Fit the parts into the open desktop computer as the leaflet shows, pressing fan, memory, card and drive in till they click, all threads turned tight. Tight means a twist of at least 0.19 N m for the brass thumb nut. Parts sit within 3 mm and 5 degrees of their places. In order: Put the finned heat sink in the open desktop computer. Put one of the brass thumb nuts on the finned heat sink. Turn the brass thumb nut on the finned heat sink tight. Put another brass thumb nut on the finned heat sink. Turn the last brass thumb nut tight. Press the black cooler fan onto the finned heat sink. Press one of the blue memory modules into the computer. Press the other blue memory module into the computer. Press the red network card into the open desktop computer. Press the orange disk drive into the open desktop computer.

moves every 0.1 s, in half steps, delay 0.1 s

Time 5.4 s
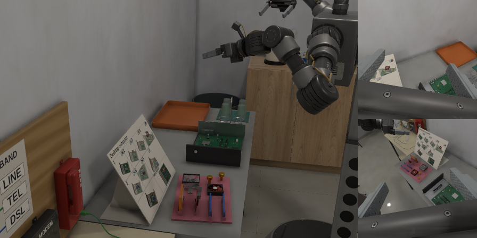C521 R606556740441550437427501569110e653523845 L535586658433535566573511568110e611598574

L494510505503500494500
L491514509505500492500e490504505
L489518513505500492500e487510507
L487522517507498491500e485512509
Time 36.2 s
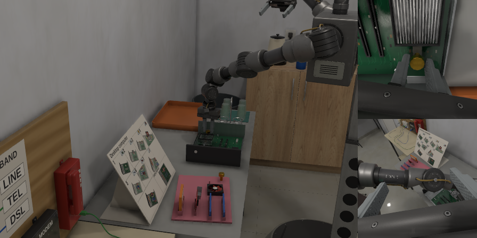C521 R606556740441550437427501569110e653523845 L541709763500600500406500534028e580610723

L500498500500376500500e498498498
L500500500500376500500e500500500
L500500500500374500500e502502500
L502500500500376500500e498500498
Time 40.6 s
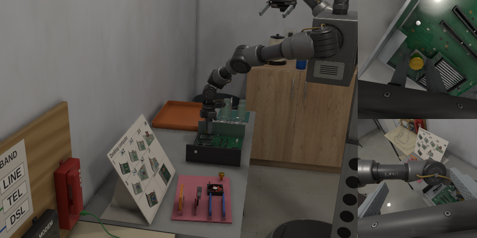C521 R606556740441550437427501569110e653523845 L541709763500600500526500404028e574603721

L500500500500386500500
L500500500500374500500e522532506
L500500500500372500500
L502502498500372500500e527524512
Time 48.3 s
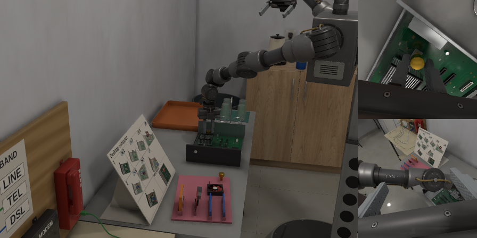C521 R606556740441550437427501569110e653523845 L541709763500600500597500526028e580610723

L500500500500370500500e500500500
L502500500500370500500e500500500
L500500500500370500500e502502500
L500500500500372500500e500500500
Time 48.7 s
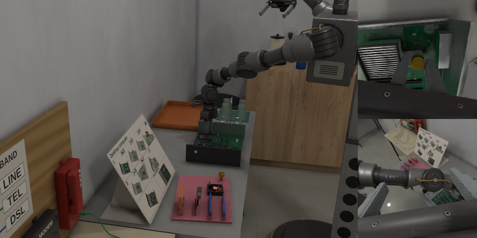C521 R606556740441550437427501569110e653523845 L541710763500600500540500592028e580610723

L500500500498372500500e502500502
L500498500498370500500e498496500
L502498500500370500500e500500500
L500498500500370502500e502502500
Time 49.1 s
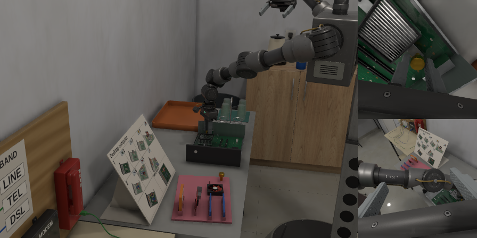C521 R606556740441550437427501569110e653523845 L542710763500600500454501589028e580610724

L500500498500370500500e500502500
L500500498500370500500e500500500
L498500500500370500500e498498498
L502500500500370500500e500498500
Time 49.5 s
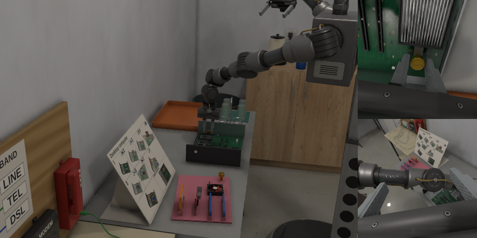C521 R606556740441550437427501569110e653523845 L541709763500600500402500520028e580610723

L502500500500370500500e500500500
L500500500500370500500e500500500
L500500498500372500500e502502500
L500498500500382500472e502500500
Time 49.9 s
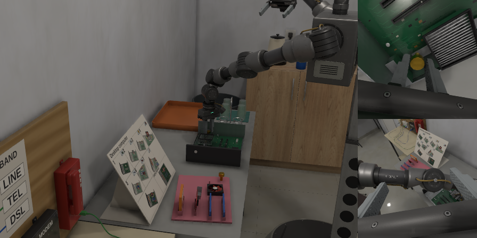C521 R606556740441550437427501569110e653523845 L542710763500600500423500436028e580610723

L500500500500426500500
L500500500500470500500
hold
L500500500500512500500
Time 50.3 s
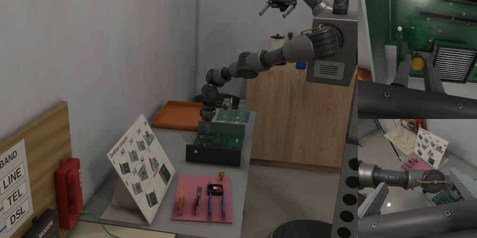C521 R606556740441550437427501569110e653523845 L542709763500600500469500405023e581610724

L498500500500556500500
L498500500500600500500
L500500500500626500500
L500500500500630500500e485486491
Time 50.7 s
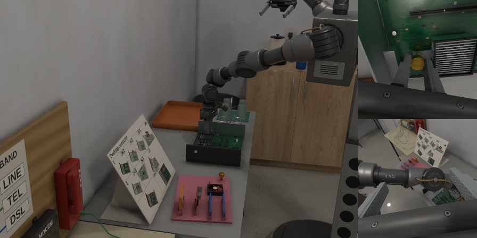C521 R606556740441550437427501569110e653523845 L542709763500600500439500420023e578608723

L500500500500630500500e494496497
L500500500500630500500e500502500
L500500500500630500500e500500500
L500500500500630500500e500500500
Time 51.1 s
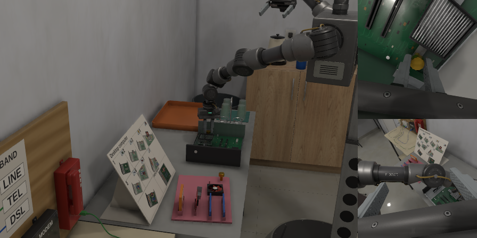C521 R606556740441550437427501569110e653523845 L541709763500600500400500498023e576606722

L500500500500630500500e500500500
L500500500500630500500e500500500
L500500500500630500500e502502502
L502500500500628500500e498500500
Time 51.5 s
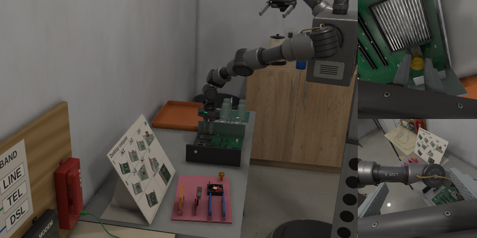C521 R606556740441550437427501569110e653523845 L541709763500600500436500577023e576606721

L502500500500630500500e498500500
L502500498500632500500e498502500
L502500498500632500500
L502500498500630500500e500502502
